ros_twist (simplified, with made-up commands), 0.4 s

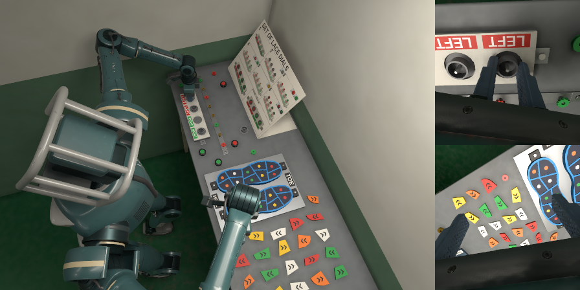R 404 -104 308, 0 0 -100, 0 100 0, 110. L 255 535 31, -1 0 -100, 0 100 0, 26. Base. Camera 317 -295 1156, 4 45 -89, 100 -4 3

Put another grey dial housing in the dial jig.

right_twist: {linear: {x: 0.000, y: 0.000, z: 0.000}, angular: {x: 0.00, y: 0.00, z: 0.00}}
right_gripper: {position: 0.110}
left_twist: {linear: {x: 0.000, y: 0.000, z: 0.000}, angular: {x: 0.00, y: 0.00, z: 0.00}}
left_gripper: {position: 0.041}
cmd_vel: {linear: {x: 0.000, y: 0.000}, angular: {z: 0.000}}
